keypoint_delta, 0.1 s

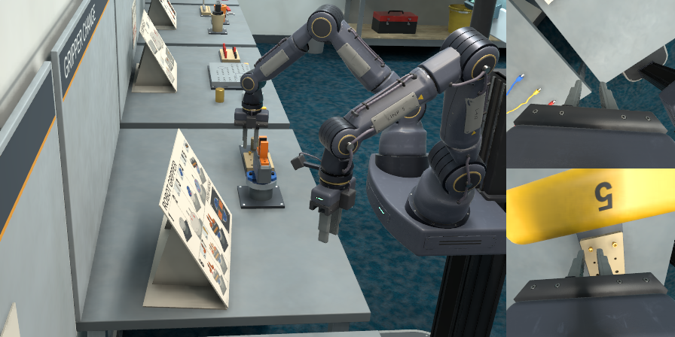R 31 863 1970, 0 100 0, 100 0 -3, 22. L 197 716 1183, 0 100 1, 59 -1 81, 32. Base. Camera 921, 2 43 90, 100 -5 0

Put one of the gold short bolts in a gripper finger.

R501507500 L500500500 B500500500
